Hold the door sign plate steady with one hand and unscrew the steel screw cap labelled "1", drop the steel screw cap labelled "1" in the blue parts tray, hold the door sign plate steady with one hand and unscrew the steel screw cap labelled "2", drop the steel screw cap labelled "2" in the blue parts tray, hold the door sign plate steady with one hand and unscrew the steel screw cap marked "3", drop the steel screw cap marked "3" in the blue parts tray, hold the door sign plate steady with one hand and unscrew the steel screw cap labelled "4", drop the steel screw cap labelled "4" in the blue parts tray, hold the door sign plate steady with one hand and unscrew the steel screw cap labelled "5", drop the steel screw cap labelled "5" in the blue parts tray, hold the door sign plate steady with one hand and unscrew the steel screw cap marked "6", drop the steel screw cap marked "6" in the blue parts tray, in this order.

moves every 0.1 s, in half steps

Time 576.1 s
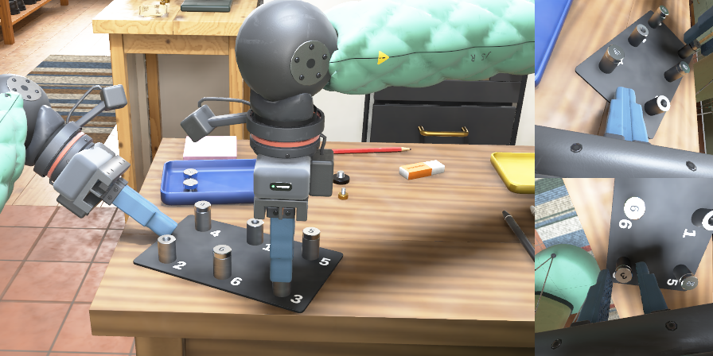C525 R505593394500600500506500600029e621543443 L475598418580558487504472404000e434585302

R503500501500548500500e494490501
R502500499500588500500 Le498502496
R504500498500610500500
R503498501500614500500
R504506500500616500500
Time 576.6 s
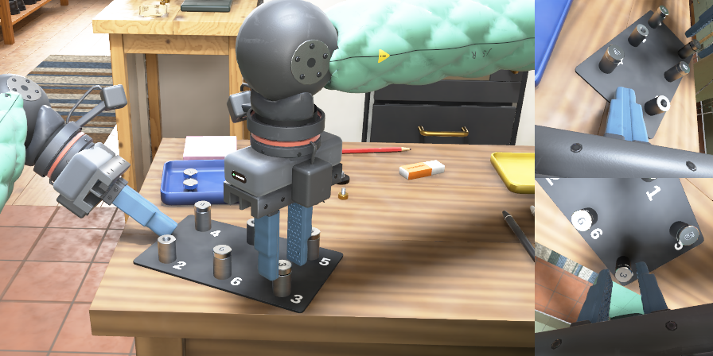C525 R506593393500600500578500563029e621542443 L475598418580558487504472404000e434585302

R503502501500614500500
R502502499500616500500
R502502499500616500500
R502502499500616500500e491492500
R503500501500616500500 Le498502496
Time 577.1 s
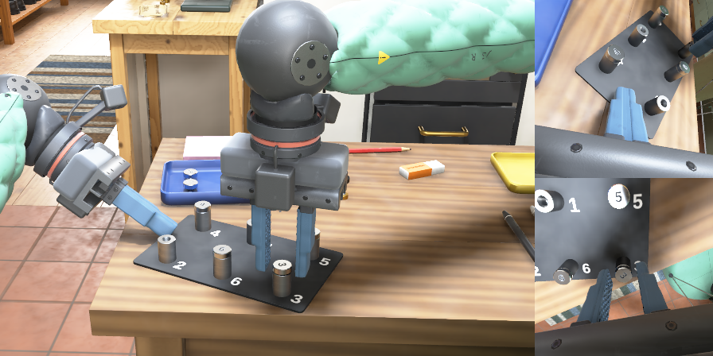C525 R506593393500600499597500475029e621543443 L475598418580558487504472404000e434586302

R503500501502616499500e493496499 Le500500496
R501500502502614499500
R502506499500612500500
R503500501500614500500e496500500
R503500501500614500500
